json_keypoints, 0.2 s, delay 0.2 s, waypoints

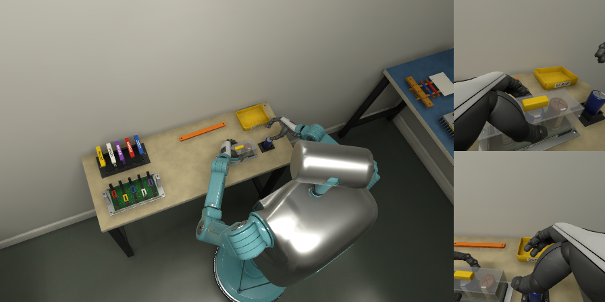R 422 -238 162, 27 61 -74, 92 -40 0, 51, tips 15 14 124, 24 80 126, 6 80 125. L 453 -84 73, -13 -69 -71, -98 18 1, 54, tips 15 -14 125, 21 -83 125, 4 -83 126. Base. Camera -59 519 1536, 32 -34 -88, -55 -83 11
{"right": {"points": [389.4, -311.3, 251.4, 389.3, -223.5, 162.1, 454.6, -252.2, 162.3], "thumb": [15.2, 13.8, 124.2], "index": [23.8, 79.8, 125.6], "middle": [6.0, 80.4, 125.3]}, "left": {"points": [468.7, -0.5, 158.2, 416.3, -77.1, 73.6, 489.1, -90.7, 73.2], "thumb": [14.9, -13.7, 124.6], "index": [21.3, -82.5, 124.8], "middle": [4.3, -82.9, 125.6]}, "base": [0.0, 0.0, 0.000]}

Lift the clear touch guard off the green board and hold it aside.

{"right": {"points": [388.4, -310.8, 251.2, 389.3, -223.1, 161.8, 454.7, -252.6, 162.3], "thumb": [15.2, 13.0, 124.4], "index": [23.9, 79.6, 125.7], "middle": [6.0, 80.7, 125.4]}, "left": {"points": [467.1, 0.1, 158.0, 425.6, -78.9, 73.2, 479.9, -88.5, 73.5], "thumb": [17.9, -48.5, 115.4], "index": [20.2, -56.8, 120.3], "middle": [4.3, -68.9, 122.3]}, "base": [0.1, -0.3, 0.000]}
